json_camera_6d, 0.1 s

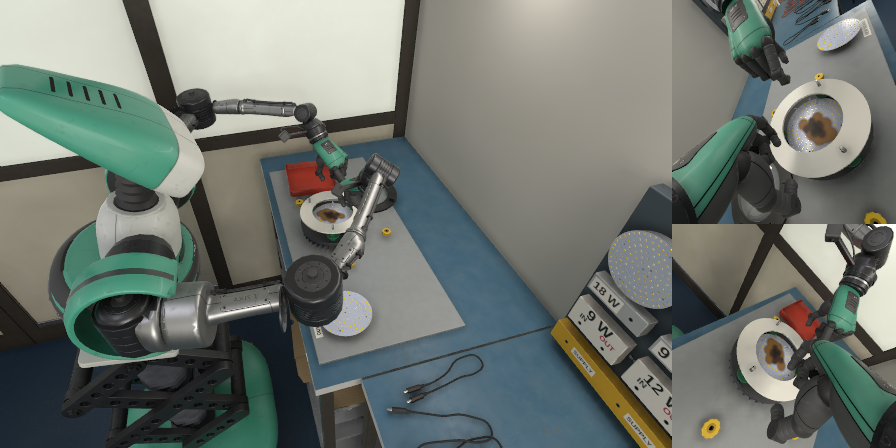R 37 -28 1040, 1 74 67, -50 -58 64, 33, tips 15 14 110, 16 79 109, 6 44 74, -10 40 66, -21 39 60. L -16 -119 1174, 2 74 67, -73 -45 52, 31, tips 16 -15 110, 15 -79 111, 6 -44 74, -10 -40 66, -21 -39 59. Base. Camera 1605, -1 -74 -67
{"right": {"position": [0.037, -0.028, 1.040], "rotation": [-0.864, 0.348, -0.365, -0.504, -0.576, 0.643], "gripper": 0.033, "thumb": [0.015, 0.014, 0.110], "index": [0.016, 0.079, 0.109], "middle": [0.006, 0.044, 0.074], "ring": [-0.010, 0.040, 0.066], "little": [-0.021, 0.039, 0.060]}, "left": {"position": [-0.016, -0.119, 1.174], "rotation": [-0.687, 0.501, -0.526, -0.726, -0.451, 0.519], "gripper": 0.031, "thumb": [0.016, -0.015, 0.110], "index": [0.015, -0.079, 0.111], "middle": [0.006, -0.044, 0.074], "ring": [-0.010, -0.040, 0.066], "little": [-0.021, -0.039, 0.059]}, "base": [0.000, 0.000, 0.000]}

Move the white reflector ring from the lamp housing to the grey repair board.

{"right": {"position": [0.032, -0.022, 1.057], "rotation": [-0.864, 0.349, -0.363, -0.503, -0.577, 0.643], "gripper": 0.028, "thumb": [0.015, 0.019, 0.108], "index": [0.016, 0.075, 0.108], "middle": [0.006, 0.044, 0.074], "ring": [-0.010, 0.040, 0.065], "little": [-0.021, 0.040, 0.059]}, "left": {"position": [-0.043, -0.105, 1.163], "rotation": [-0.839, 0.374, -0.396, -0.544, -0.556, 0.628], "gripper": 0.023, "thumb": [0.016, -0.022, 0.108], "index": [0.016, -0.072, 0.107], "middle": [0.006, -0.044, 0.071], "ring": [-0.010, -0.040, 0.063], "little": [-0.021, -0.039, 0.057]}, "base": [0.000, 0.000, 0.000]}
